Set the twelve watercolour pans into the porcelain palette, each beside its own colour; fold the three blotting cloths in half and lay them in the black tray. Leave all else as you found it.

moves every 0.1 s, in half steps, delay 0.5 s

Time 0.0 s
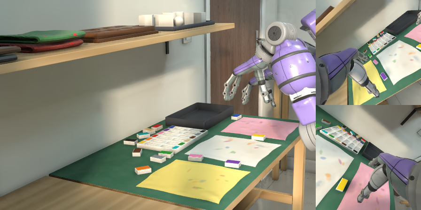C513 R594602685500600500417500556096t515488623i521606624m504606625r487607622e651563737 L566576596500600500583500444096t515512623i521394624m504394625r487393622e608592552

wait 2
R500502500 L500502500
Re501494502 Le505498496
hold
R500500500e503484501 Le508494492
Re503484501 Le510496492
Re504478500 L498500501e513490490
R500504500e503482501 Le514494492
Re504478500 Le514492492
Re504476500 Le516490491
Re504476498 Le516490491
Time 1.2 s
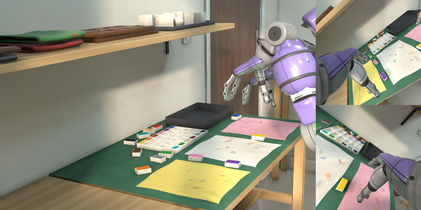C513 R594602685500600500417500556096t515488623i521606624m504606625r487607622e651562737 L566577596500600500583500444096t515512623i521394624m504394625r487393622e609591551

Re504478498 Le515490494
Re502480499 Le513492495
Re502478499 Le516490496
Re502478499 Le517490495
Re503476497 Le517488495
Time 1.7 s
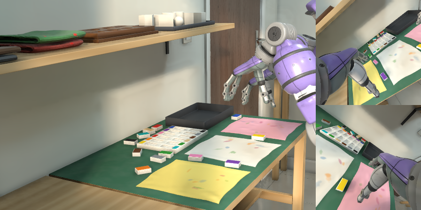C513 R594602685500600500417500556096t515488623i521606624m504606625r487607622e652556737 L566577596500600500583500444096t515512623i521394624m504394625r487393622e612589549

Re501480497 Le514492496
R500500500e501482497 Le513492499
Re501480497 L502498499e514490498
R500498500e501480497 L502498499e516488498
Re501482497 Le513490499
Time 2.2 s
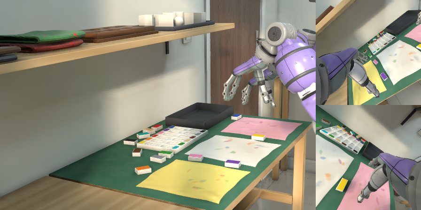C513 R594602685500600500417500556096t515488623i521606624m504606625r487607622e653550737 L566577596500600500583500444096t515512623i521394624m504394625r487393622e616586548

Re501486497 Le509492501
Re500492500 L500500500e506496500
R500498500 L500498500e504496500
hold
hold
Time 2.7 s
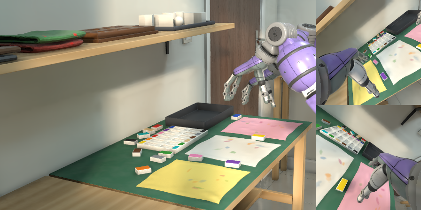C513 R594602685500600500417500556096t515488623i521606624m504606625r487607622e653545736 L566577596500600500583500444096t515512623i521394624m504394625r487393622e620583547

hold
hold
hold
Rr500498500
Ri501500500m501500500r500475500
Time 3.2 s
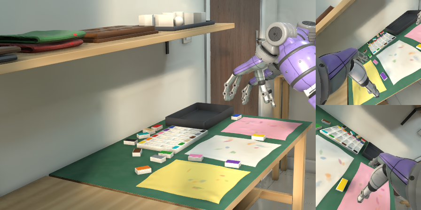C513 R594602685500600500417500556096t515488623i521606624m504606625r487607622e653542735 L566577596500600500583500444096t515512623i521394624m504394625r487393622e622582547

Ri502500500m502500500r501445484
Rr502440459
Ri502500500r503460446
Rr502487462
Rr501498483
Rr500500495
hold
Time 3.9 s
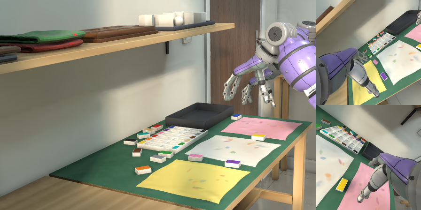C513 R594602685500600500417500556096t515488623i522605624m505606625r488580621e653542735 L566577596500600500583500444096t515512623i521394624m504394625r487393622e622582547

Lr500502501
Li501500500m501500500r500525500
Li502500500m502500500r501555484
Lr502560458
Li502500500r503540445
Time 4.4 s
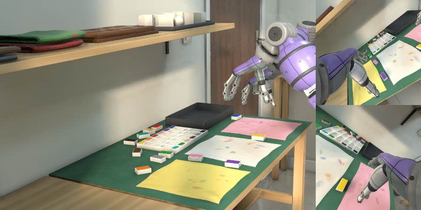C513 R594602685500600500417500556096t515488623i524605624m506606625r490540568e653542735 L566577596500600500583500444096t515512623i521394624m504394625r487393622e622582547

Lr502513463
Lr501502483
Lr500500495
R499502498t500503501i500498501m500497500 L498504501t500497501i500502501m500503500
R500508494t500505501i500495501r500500499 L495520504500498500500t500495501i500505501r500500498
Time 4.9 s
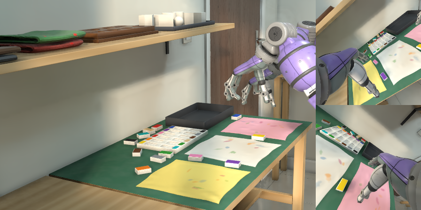C513 R594602685500600500417500556096t515488623i524605624m506606625r490540566e653542735 L566577596500600500583500444096t515512623i523395624m506394625r488446607e622582547

R499516487500498500500t500514504i499490503m500493501r500500497 L490540506500496500500t500486504i499510503m500507501r500500497
R496526480500496500500t500503501i500496500m500496500r500499500 L485562511500494500500t500497501i500504500m500504500r500501500
R495532476500494500500t500507501i500497500m500496500r500499500 L481576512500492500500t500493501i500503500m500504500r500501500
R496534474500494500500t500519501i500491501m500491500r500500499 L480582515500490500500t500481501i500509501m500509500r500500499
R496534474500494500500t500502499i500503498m501496500r500501501 L480582515500492500500t500498499i500498498m500504500r500499501
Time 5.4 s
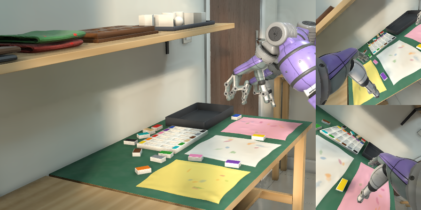C513 R594602685500600500417500556096t515488623i524605624m506606625r490540566e653542735 L566577596500600500583500444096t515512623i524395624m506394625r490460566e622582547

R495534472500494500500i500500498m501496500 L480584515501492502500i500500498m500504500
R494534474t500495498m500496500 L482582514501492502500t500505498m501504500
R494534474500496500500t500500499 L482582514501490502500t500500499
R496532474498494501500t500503500i501495499m500495500 L481580512500492500500t500497500i501504499m500505500
R496526480t500505500i501493499m500495500e490526487 L485564511500494500500t500495500i501507499m500505500
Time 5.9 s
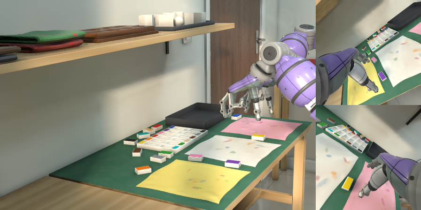C513 R593609680500600500415500553079t515502626i523593628m506598626r490540565e650546732 L562593599501600500586499449079t515498626i523407628m506402626r490460565e626590548

R497518488500498500500i500498500m500495500e495526493 L489542509501496502500i500502500m500505500
R500510494t500504500i500497500 L493520505t500496500i500503500
Rt500505500i500497500m500497499r500500499 Lt500495500i500503500m500503499r500500499
Rt501515499i499491499m500493498r500500497 L502502499t501485499i499509499m500507498r500500497
Rt499500500i500501500m500499500r500499500 Lt499500500i500499500m500501500r500501500
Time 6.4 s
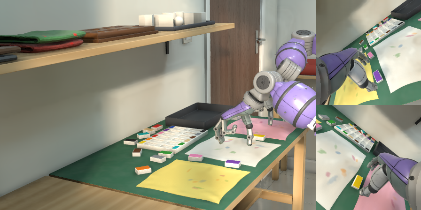C513 R591617673500600500413500549073t515503624i523591626m506591626r490541566e646551727 L557614603501600500590499456073t515497624i523408626m507410626r490459566e631597549

R500502500t500499500i500501500r500500501 L500502500t500501500i500499500
R500510500t499493500 L500510500t499507500r500500502
R502522499t500499500i500499500m501500500 L502522499t500501500i500501500m499500500
R502536499m500499500e499536503 L502536499m500501500
R502542499i500501500e502552504 L501542497i500499500
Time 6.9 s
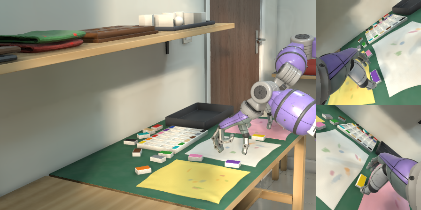C513 R591620671500600500412500548057t515511624i524583626m506584625r490541565e646555726 L556620604500600500590500457057t515489624i524417626m506416625r490459565e632599550

R502536499t500505500i500498500m499498500r500500499e504546505 L502536499t500495500i500502500m500502500r500500499
R500522500t500501500i500499500m500499500e502520499 L502522499t500499500i500501500m500501500
L502514499
R500506500t500498500 Lt500502500
Rr500500501 Lr500500501
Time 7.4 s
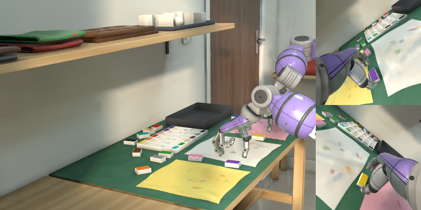C513 R591624671500600500412500548059t515510624i524584626m507584625r490541566e645558726 L556624604500600500590500457059t515490624i524416626m506416625r490460566e634601550

hold
Rt500503500i500497500m500496500 Lt500497500i500503500m500503500
Rt500505500i500495500m500495500 Lt500495500i500509500m500505500
Rm500495500 Li500505500m500505500
Rt500504500i500495500m500495500 Lt500496500i500505500m500505500
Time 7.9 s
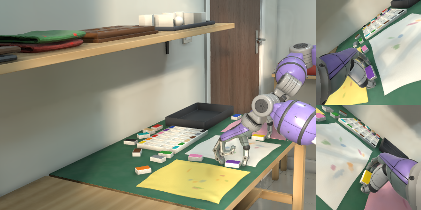C513 R591630671500600500412500548056t515512624i524583626m506582625r490541565e646564726 L556630604500600500590500457056t515488624i524417626m506418625r490460566e636603551

Rt500504500i500495500m500495500 Lt500496500i500504500m500505500
Rt500504500 Lt500496500
Rt500501500i500499500m500499500 Lt500499500i500501500m500501500
Rt500505499i500498499m500498499r500500499 Lt500494499i500502499m500502499r500500499
Rt501510498i500496499m500496498r500500497 Lt501490499i500504499m500504499r500500497
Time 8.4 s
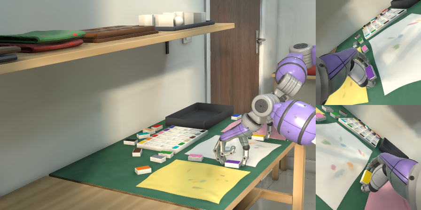C513 R591630671500600500412500548048t515515625i524579626m506578625r490541566e646564726 L556630604500600500590500457048t515485625i524423626m506422625r490460566e636603551

Rt501512498i500495499m500495498 Lt501488498i499506499m500505498
Rr500500497 Lr500500497
Ri499494499m500494499r500500497 Lt501488498i499507499m500507498r500500497
Lr500500497
Rr500500497 Lr500500497
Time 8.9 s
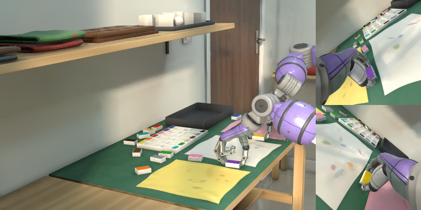C513 R591630671500600500412500548043t515517624i524575625m506575625r490541566e646564726 L556630604500600500590500457043t515483625i524425625m506425625r490460566e636603551

hold
R500494500r500501497 L500496500r500499497
R500476500 L500480500
R496460506 L502462506
R478458524r500501498 L509452522500502500500r500499498
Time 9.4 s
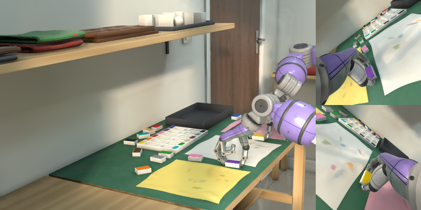C513 R591630671500600500412500548042t515518624i524575625m507574625r490541561e646564726 L556630604500600500590500457041t515482624i523426625m506426625r490460561e636603551

R457464544500502500500 L516454543499504498500
R444474558500504500500 L521462561499508498500
R437482563 L525466570500510500500
R434486566500504500500 L528468573500510500500
R437486563501504502500 L526470569500510500500
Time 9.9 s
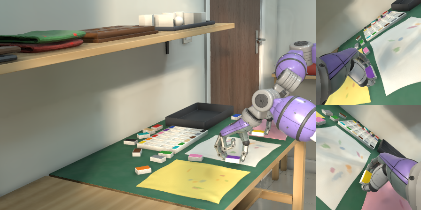C513 R591624672500600500412500548042t515518624i523575625m507574625r490542558e646562726 L557625604500600500590501457041t515482624i523426625m507426625r490459558e635601550

R452488550 L520478554502508499500
R467492535501502502500 L515484537
R484496518 L508492520502502499500
hold
L500500500
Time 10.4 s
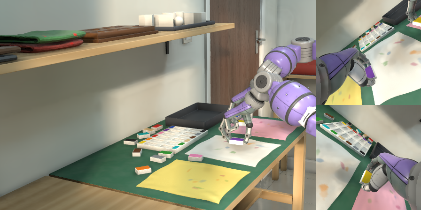C513 R576619687501600500414501551042t515518624i523575625m507574625r490542556e648558730 L563615621500600499587500451041t515482624i523426625m507426625r490458556e625595551

hold
hold
B501502500
B504506500
B506511500
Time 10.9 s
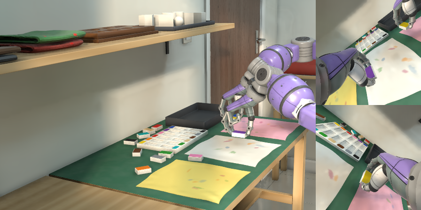C513 R570617694500600500415500552042t515518624i523575625m507574625r490542556e648558730 L566612628500600500585500448041t515482624i523426625m507426625r490458556e619590552

B509515500
B511519500
B513522500
B515526500
B517529500
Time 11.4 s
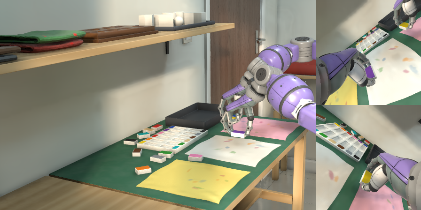C513 R568617693500600500415500552042t515518624i523575625m507574625r490542556e647558730 L564612627500600500585500448041t515482624i523426625m507426625r490458556e618591552

B519532500
B521534499
B522537499
B523538500
B523539500
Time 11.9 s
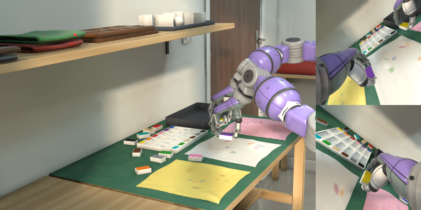C513 R557617687500600500415500552042t515518624i523575625m507574625r490542556e636558725 L553612621500600500585500448041t515482624i523426625m507426625r490458556e608591547

B524540500
B524540500
B524540500
Rt500511499r500501499 B524540500
B523540500
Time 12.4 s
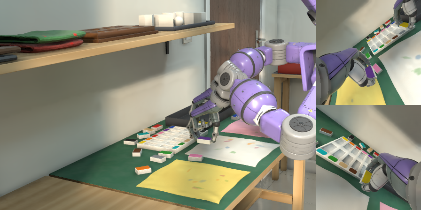C513 R537617678500600500415500552042t515518624i523575625m507574625r490542556e617558716 L533612612500600500585500448041t515482624i523426625m507426625r490458556e589591538

B522537500
B521535499
B519532499
B518530500
Lt500488498i500507499m499506499r500499499 B516526500
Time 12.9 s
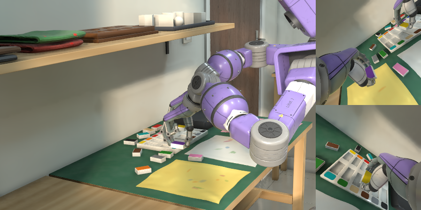C513 R515617668500600500415500552042t515518624i523575625m507574625r490543556e596558706 L511612602500600500585500448041t515482624i523426625m507426625r490458556e567591528

B514523500
B512520500
B509517500
B507512500
B504507500
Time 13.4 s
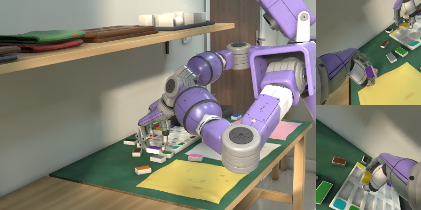C513 R497617660500600500415500552042t515518625i523575625m507574625r490543556e577558697 L493612594500600500585500448041t515482624i523426625m507426625r490458556e548591519

hold
hold
hold
hold
hold
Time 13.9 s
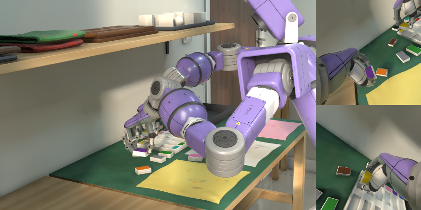C513 R488617655500600500415500552042t515518625i523575625m507574625r490543556e567558692 L484612589500600500585500448041t515482624i524426625m506426625r490457555e538591514

R503508503
R507516506
R510526509
R510530509499498498500
R507528506
R503520503
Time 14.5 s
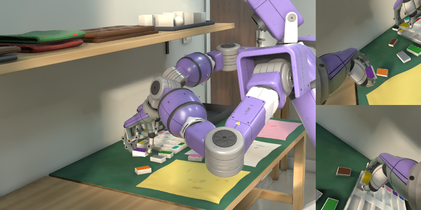C513 R488617656500600500415500552042t515518625i523575625m507574625r490543556e566558692 L484612589500600500585500448041t515482624i524426625m506426625r490457555e537591514

R500512500
hold
hold
hold
hold
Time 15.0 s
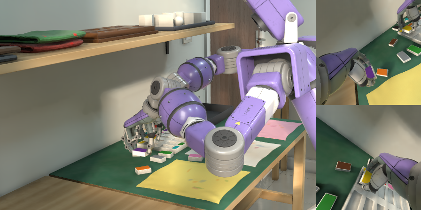C513 R490624657501600500414501551042t515518625i523575625m507574625r490543556e567561694 L484612589500600500585500448041t515482624i524426625m506426625r490457555e537591514

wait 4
R498502501
R498504501
R498506501
R500506500
R500506500
R500504500
R500502500
hold
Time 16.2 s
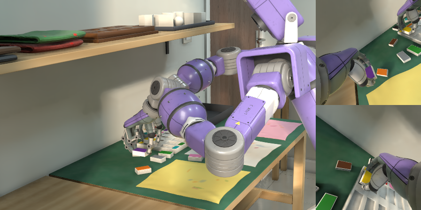C513 R490625657501600500414501551042t515518625i523575625m507574625r490543556e567562694 L484612589500600500585500448041t515482624i524426625m506426625r490457555e537591514

hold
Rt500506499i500497500m500497499
Rt500499500i500499500m500499500
Ri500501500m500501500
Rt500499500i500502500m500502500
Rt500499500i500503500m500503500
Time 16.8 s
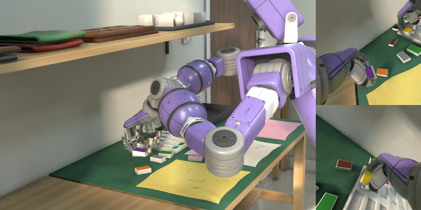C513 R490626657501600500414500551042t515518625i523575625m507574625r490543556e567563693 L484612589500600500585500448041t515482624i524426625m506426625r490457555e537591514

Rt500498500i500503500m500503500
Rt500496500i500506500m500506500r500498504
Rt500497500i500504500r500497506
Rm500505500r500498507
Rr500499506
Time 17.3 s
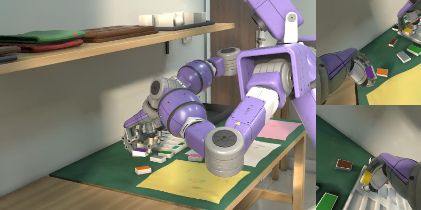C513 R490626657501600500414500551045t515516625i524576625m507576625r490543556e567563693 L484612589500600500585500448041t515482624i524426625m506426625r490457555e537591514

R500496500m499502500r500500504
R500488500r500500503
R500476500m499500500
R500464500m500499500
R500464500i500501500
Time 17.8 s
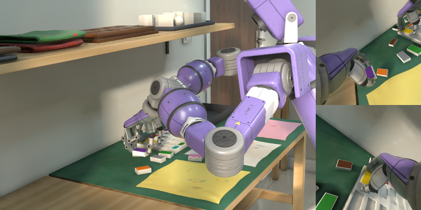C513 R490626657501600500414500551054t515512625i524581625m507582625r490541562e567563693 L484612589500600500585500448041t515482624i524426625m506426625r490457555e537591514

R500472500
R500484500
R500492500
Lt502488498i499507499m501506499
hold
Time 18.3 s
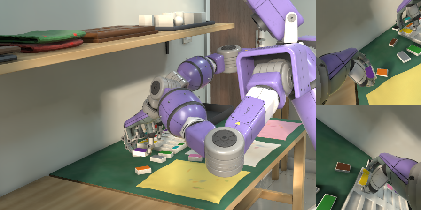C513 R490621657500600500414500552055t515512625i524581625m506583625r490541566e567560694 L484612589500600500585500448041t515482624i524426625m506426625r490457555e537591514

hold
R503484503500502500500 L505500517
R511470511500506500500 L509502537
R531474533501516502500 L515502557
R555490553500528500500 L519504568
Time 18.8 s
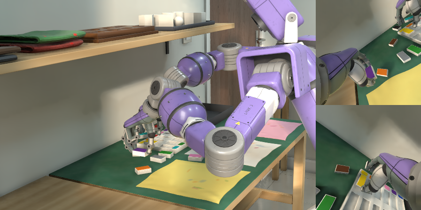C513 R490618657501600500414501551055t515512625i524582625m506582625r490541566e568558694 L484612589500600500585500448041t515482624i524426625m506426625r490457555e537591514

R565500564500534500500 L520504574
R569500567500536500500 L520504579
R569500567499534498500 L521504578
R569500567499534498500 L522506580
R569502567499534498500 L521504578
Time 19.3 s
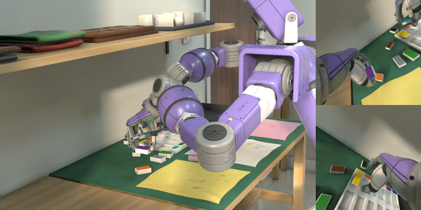C513 R494614661500600500418500558055t515512625i524582625m506582625r490541566e569555697 L486613597500600500585500448041t516482624i524426625m507426626r490457555e532588516

R569502567501536497500t500499500 L521504578
R568502565501534497500 L521504576
R568500565502534499500 L521504576
R569500567500536500500 L521504578
R566500566499534498500 L521504576
